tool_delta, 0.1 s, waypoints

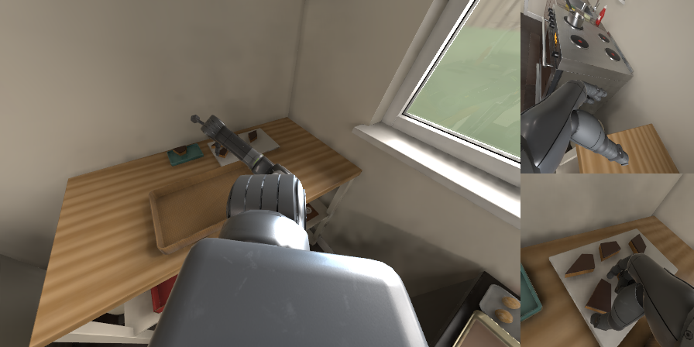R -167 516 675, -23 97 11, 46 0 89, 45, tips 15 5 124, 15 88 125, 6 43 74, -10 40 66, -21 39 59. L -438 257 -55, -34 36 87, 91 -12 41, 96, tips 15 12 123, 21 -106 124, 4 -106 125, -13 -107 122, -28 -104 102. Base. Head -82 45. Camera 558, 2 71 70, 100 -2 0

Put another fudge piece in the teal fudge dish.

R498501509500501500499t500502500i500499500m500500500r500500500l500500500 L500500500500500500500 B500500500 E502499
